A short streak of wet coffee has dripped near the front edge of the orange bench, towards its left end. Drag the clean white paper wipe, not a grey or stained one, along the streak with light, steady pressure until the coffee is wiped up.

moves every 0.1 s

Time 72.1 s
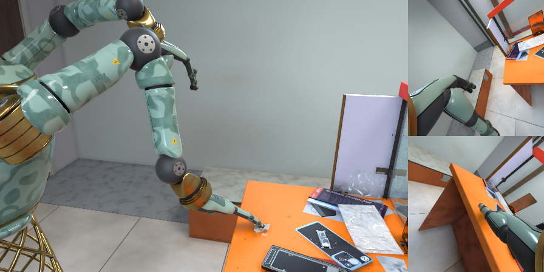C519 R510603392500600500596500528025t547587562i522621581m504629585e474509393 L486534438500600500419500441081t513510603i518411604m503411605e419497454

hold
hold
hold
hold
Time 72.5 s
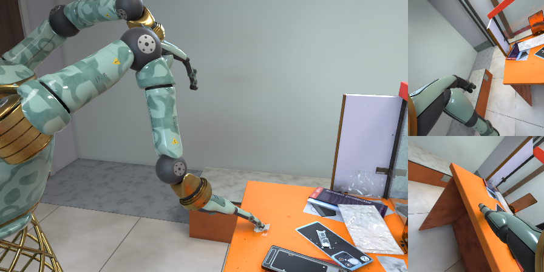C519 R510603392500600500596500528025t547587562i522621581m504629585e474509393 L486534438500600500419500441081t513510603i518411604m503411605e419497454

hold
Rm498497503
hold
Rm498497504
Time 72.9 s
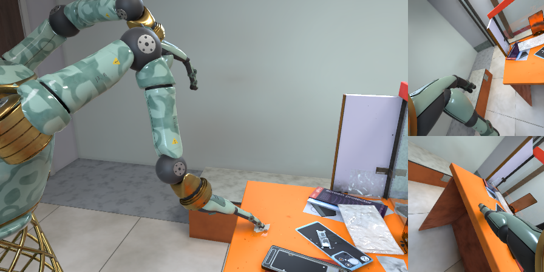C519 R510603392500600500596500528025t547587562i522621581m504629585e474509393 L486534438500600500419500441081t513510603i518411604m503411605e419497454

R498500499
hold
hold
R499501499m498498503
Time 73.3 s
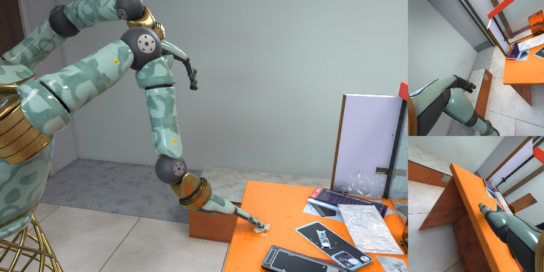C519 R510603392500600500596500528025t547587562i522621581m504629586e474508393 L486534438500600500419500441081t513510603i518411604m503411605e419497454

hold
Rm498499502
hold
Rm498497503
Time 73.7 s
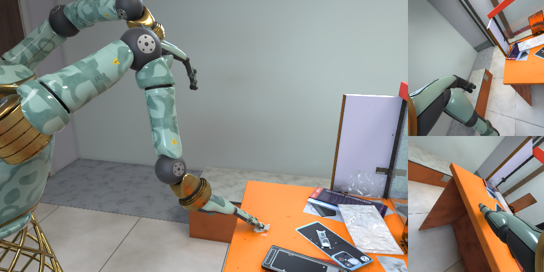C519 R510603392501600500596499528025t547587562i522621581m504629586e474509392 L486534438500600500419500441081t513510603i518411604m503411605e419497454

R499501499
Rm498498502
hold
Rm497499501
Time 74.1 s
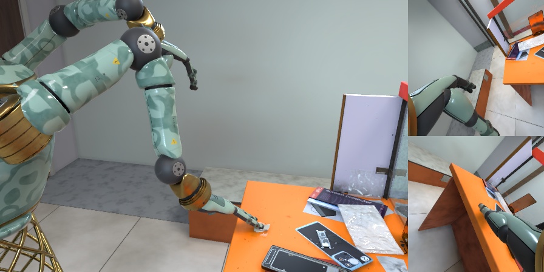C519 R510603392501600500596499529025t547587562i522621581m504628587e474509392 L486534439500600499419500441081t513510603i518411604m503411605e419497454

Rm497499500
Rm497499500
Rm497499500
Rm497499499
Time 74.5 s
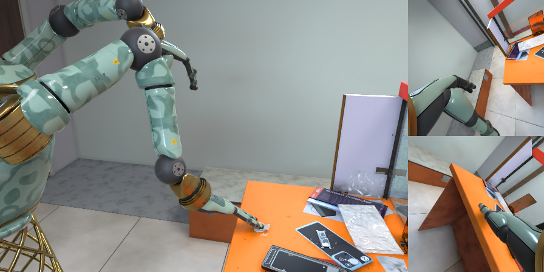C519 R510603392501600500596499529025t547587562i522621581m504628587e474509393 L486534438500600499419500441081t513510603i518411604m503411605e419497454

Rm497499499
Rm497499499
Rm497500498
Rm497501497
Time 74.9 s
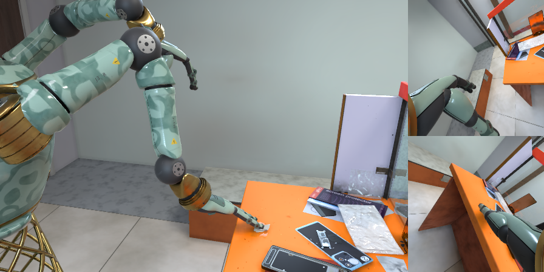C519 R510603392501600500596499529025t547587562i522621581m504628587e474509393 L486534438500600499419500441081t513510603i518411604m503411605e419497454

R499501498m497501496
hold
Rm498503493
R498500500m500501496
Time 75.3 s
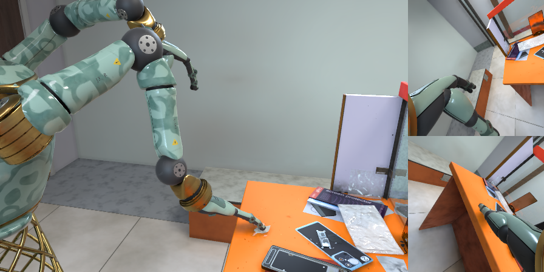C519 R510603391500600500596500528025t547587562i522621581m501630582e475509392 L486534438500600500419500441081t513510603i518411604m503411605e419497454

Rm502501499
R498499500m502501500
Rm502498505
hold
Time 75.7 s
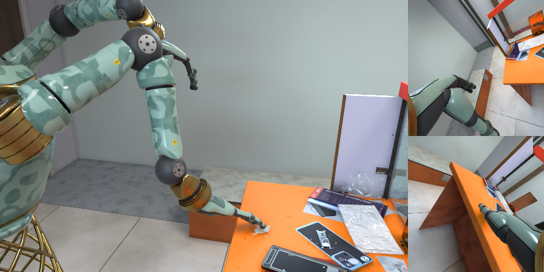C519 R510603391500600500596500528026t547587562i522621581m503631581e475508392 L486534438500600500419500441081t513510603i518411604m503411605e419497454

Rm501498504
Rm500499502
Rm500498502
Rm500498502
